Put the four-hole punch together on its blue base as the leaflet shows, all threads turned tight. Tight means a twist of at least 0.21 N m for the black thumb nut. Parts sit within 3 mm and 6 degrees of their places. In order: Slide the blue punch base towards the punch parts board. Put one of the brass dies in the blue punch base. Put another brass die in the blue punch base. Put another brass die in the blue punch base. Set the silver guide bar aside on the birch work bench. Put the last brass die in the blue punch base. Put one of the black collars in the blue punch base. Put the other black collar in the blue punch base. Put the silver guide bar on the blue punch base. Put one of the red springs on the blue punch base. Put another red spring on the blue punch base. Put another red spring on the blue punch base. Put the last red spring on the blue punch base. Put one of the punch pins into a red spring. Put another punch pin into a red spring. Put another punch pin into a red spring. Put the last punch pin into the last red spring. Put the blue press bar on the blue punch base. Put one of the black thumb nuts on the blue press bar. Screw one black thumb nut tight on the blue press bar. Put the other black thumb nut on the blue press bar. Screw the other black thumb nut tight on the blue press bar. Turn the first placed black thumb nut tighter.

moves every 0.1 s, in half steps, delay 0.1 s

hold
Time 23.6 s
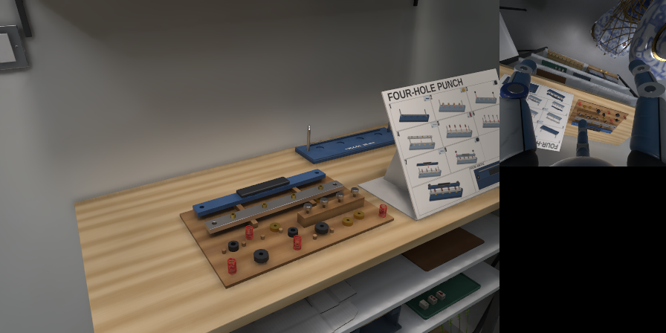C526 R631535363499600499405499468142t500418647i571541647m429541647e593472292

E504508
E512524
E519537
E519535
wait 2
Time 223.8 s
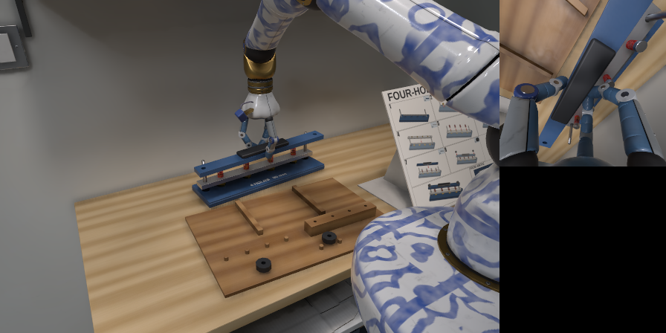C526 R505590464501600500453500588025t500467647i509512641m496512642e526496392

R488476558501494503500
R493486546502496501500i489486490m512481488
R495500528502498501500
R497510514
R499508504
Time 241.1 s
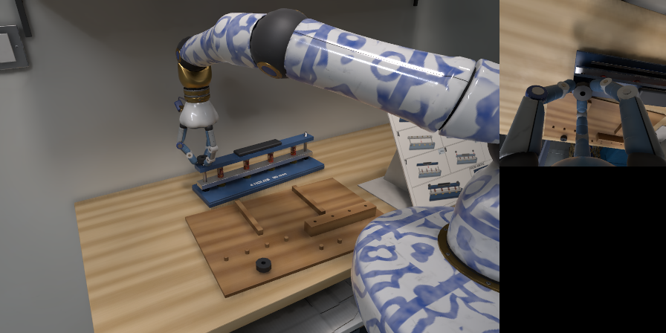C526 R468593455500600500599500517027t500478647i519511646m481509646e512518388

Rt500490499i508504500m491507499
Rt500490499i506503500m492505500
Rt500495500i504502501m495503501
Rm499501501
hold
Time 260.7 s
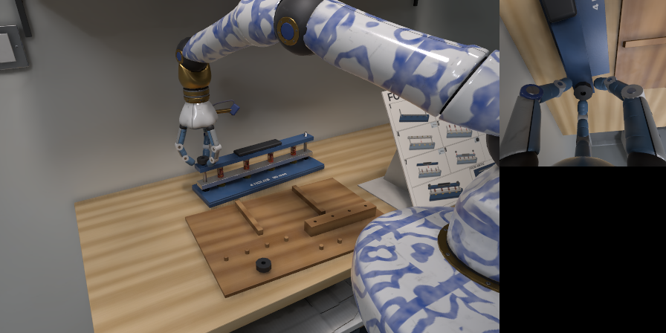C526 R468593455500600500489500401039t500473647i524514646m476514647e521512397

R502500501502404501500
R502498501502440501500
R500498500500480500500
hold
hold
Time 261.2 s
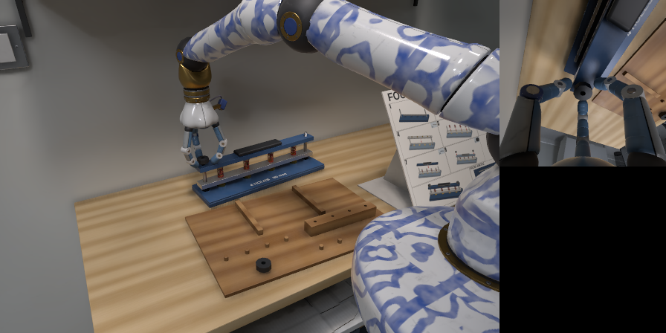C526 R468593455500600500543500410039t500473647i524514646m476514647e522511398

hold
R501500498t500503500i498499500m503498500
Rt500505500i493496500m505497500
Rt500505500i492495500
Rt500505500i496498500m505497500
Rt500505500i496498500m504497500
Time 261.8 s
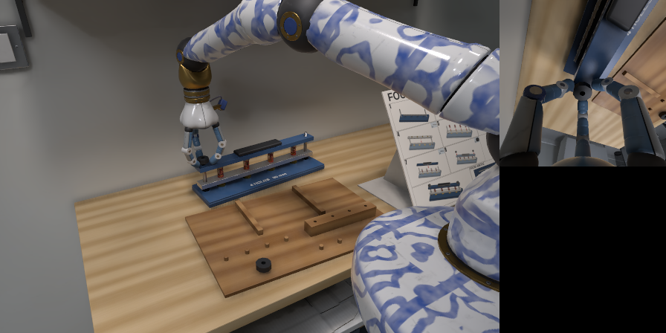C526 R468594455500600500543500410032t500476647i521512646m479512647e522511398

Rt500504498i495497497m506497497
Rt500508496i489493494m511493494
Rt500511494i486491492m515492491
R500498500500506500500t500511495
R500498500500542500500m514493493
R500498500500582500500i486492493
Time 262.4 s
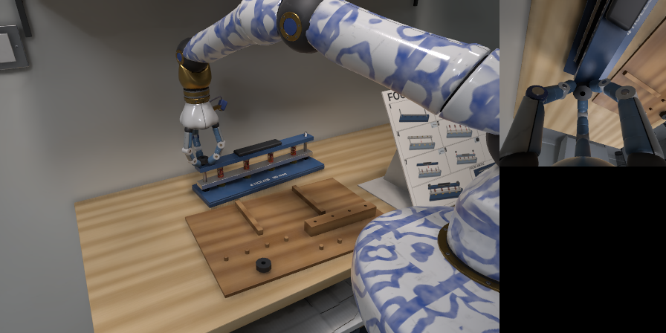C526 R468594455500600500541500409024t500480646i517510646m483510646e522511398

R500498500500602500500t500511495i485492492m514491492
R500498500500604500500t500513494i482491491m516490491
R502498501500602500500t500515493i480490489m518489490
R500498500498602499500i480489488m519489488
R500498500497604501500m519489489e487508489
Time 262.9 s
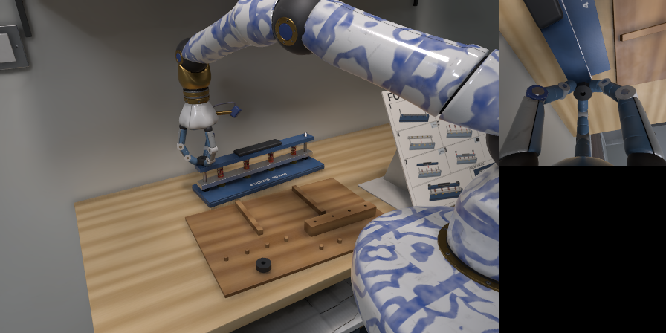C526 R468594455500600500456500410023t500480646i517509646m483510646e520511396

R500498500499604502500i480489488
R500498500500602500500
R502498501498602499500
R502498501500604500500
R502498501500604500500
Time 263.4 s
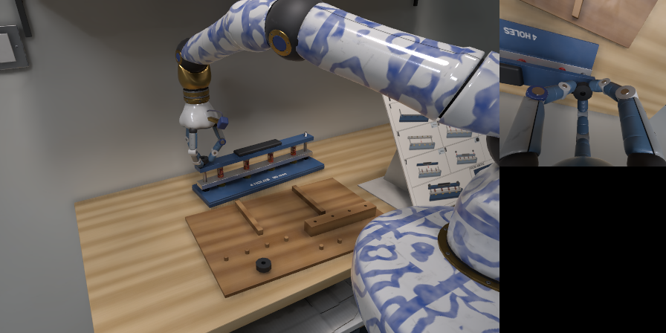C526 R468594455500600500401500485023t500480646i517509646m484509646e518513394

R500498500500604500500
R500498500499604502500
R500498500499604502500
R502498501500602500500e490508492
R502498501500602500500
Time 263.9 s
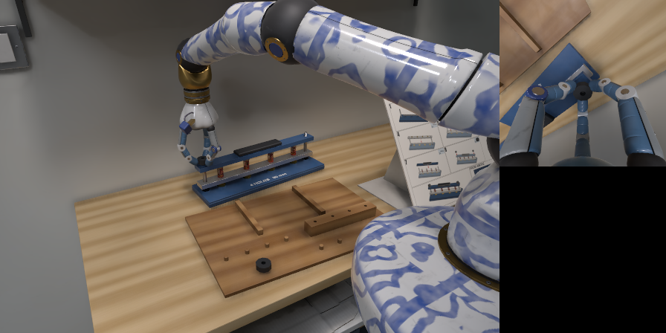C526 R468594456500600500433500574023t500480646i517509646m484509646e516514392

R500498500500604500500
R500498500499604502500
R500498500500602500500
R500498500500604500500e491510490
R500498500500604500500
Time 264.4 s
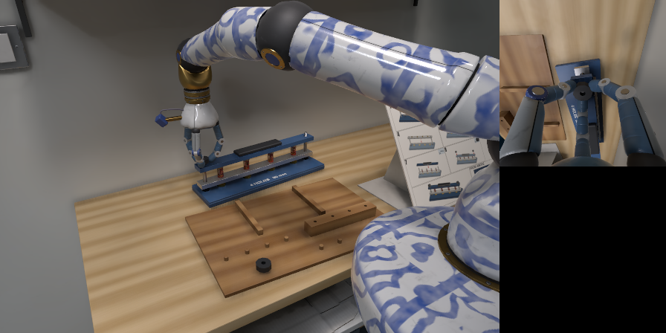C526 R468594455500600500523500597023t500480646i517509646m484509646e514516390

R500498500500604500500
R500498500500602500500
R500498500500604500500
R500498500500604500500
R500498500500604500500t501516492i479490488m519491489e493508491
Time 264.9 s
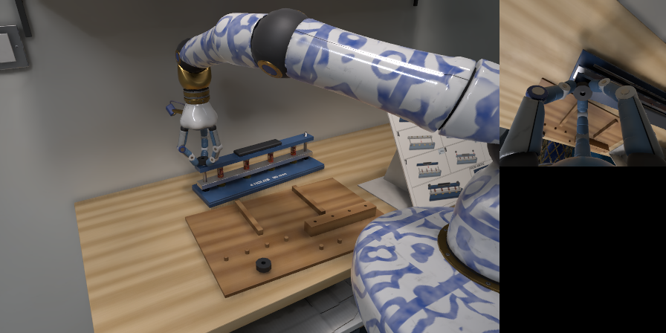C526 R468594455500600500593500536023t500480646i517509646m484509646e512518388

R502498501500596500500t500512495i484492492m514493493
R502498501500560500500t500504499i494497498m505497498
Rt500499500i501500500m499500500
Rt500499500
Rt500499499i502501499m499501499
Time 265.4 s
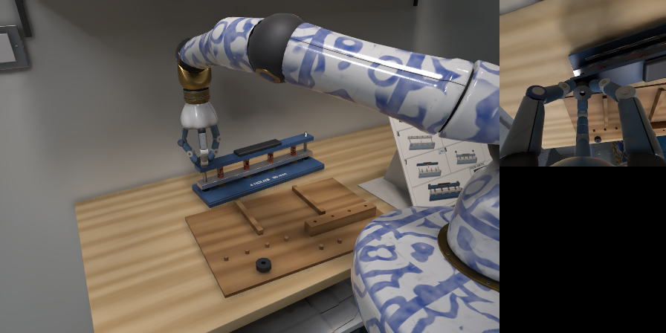C526 R468594455500600500596500471025t500479647i518510646m482510646e511519387

R500498500500500500500t500498499m499501499
Rt500496500i504503500m496503500
Rt500495500i504503501m495503500
R500500500m496502501
Ri502502501
R500500500500492500500
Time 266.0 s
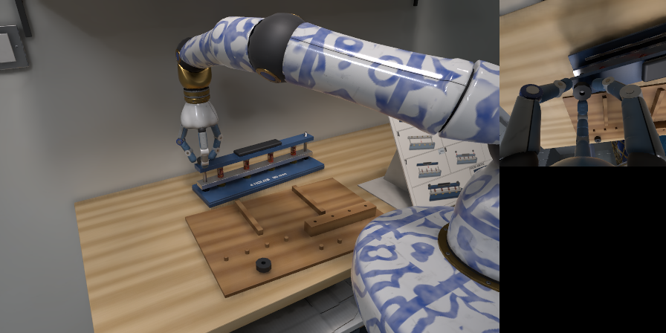C526 R468593455500600500596500471037t500473646i522513646m477513646e511519387

R500500500500456500500
R500500500500420500500i501500500
R502500501502402501500
R502498501502396501500e500494500
R502498501500396500500
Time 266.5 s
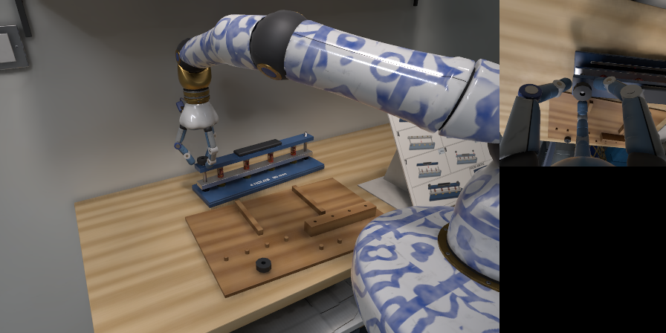C526 R468594455500600500598500521039t500472646i524514647m476513647e512518388

R500500500501398498500
R499498502500396500500
R500498500500396500500
R502500501500396500500
R502500501502398501500
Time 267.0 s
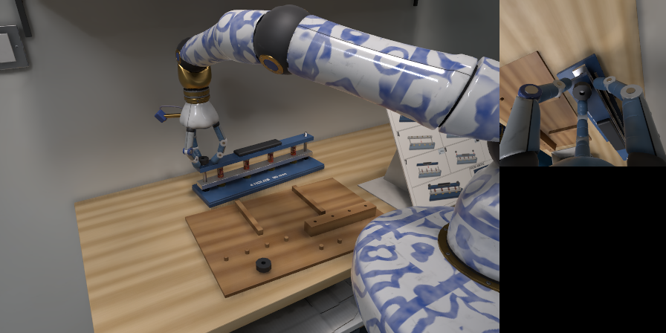C526 R468594455500600500537500593039t500472646i524513647m476513647e513517390

R499498502502398501500
R500498500501396498500
R500500500501398498500e504500506
R500500500500398500500
R498498499500396500500
